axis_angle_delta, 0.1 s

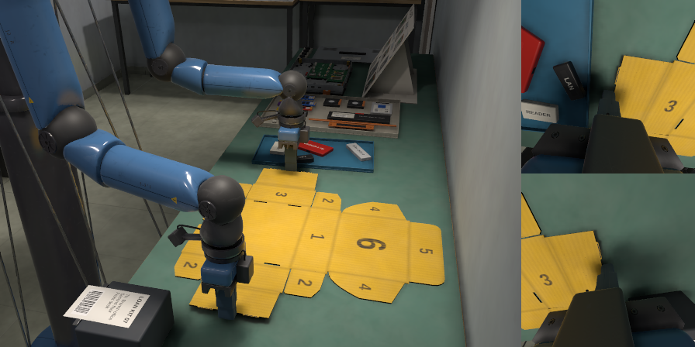R 454 -315 21, 0 -1 -100, 0 -100 1, 0. L 450 245 20, 0 1 -100, 1 -100 -1, 0. Base. Camera 697 -961 657, -23 85 -47, 97 25 -2

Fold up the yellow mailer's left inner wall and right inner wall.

right position: -0.1 1.3 2.6; rotation: 0.97 0.14 0.18 0.5
left position: -0.1 -1.3 2.7; rotation: -0.99 -0.11 -0.11 0.5; gripper: 0.0
base: 0.0 0.0 0.0
